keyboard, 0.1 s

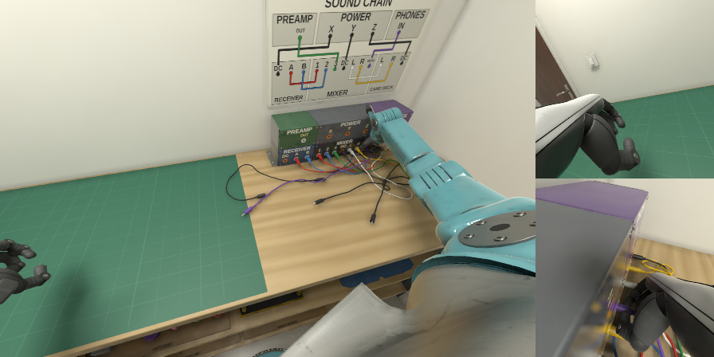R 393 493 655, -34 85 41, 94 32 12, 0, tips 15 40 105, 18 59 108, 7 45 63. L -445 390 159, 3 88 48, 76 29 -58, 12, tips 17 -28 107, 17 -66 108, 6 -44 74. Base. Head -33 45. Camera 509, 0 71 71, 100 0 0

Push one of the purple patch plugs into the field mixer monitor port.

R> d1 L> x1 B 0 0 0.1
